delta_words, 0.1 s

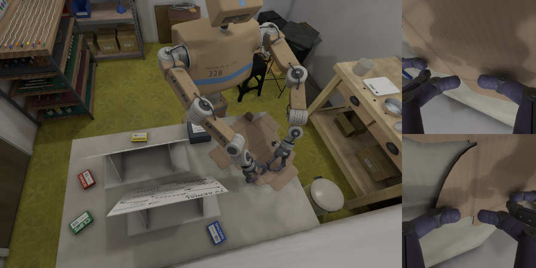R 353 951 333, 60 80 -8, 71 -47 52, 20, tips 0 -18 130, 0 18 131. L 423 953 364, -30 76 -57, 88 45 13, 20, tips 0 19 130, 0 -18 131. Base. Camera 973, 5 85 52, 100 -6 0

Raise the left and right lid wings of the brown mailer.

R right 1 down 4 tipaway 0 close 1t500501500i500500500 L left 1 down 2 near 1 tipaway 0 close 1t500500500i500500500 B500500500
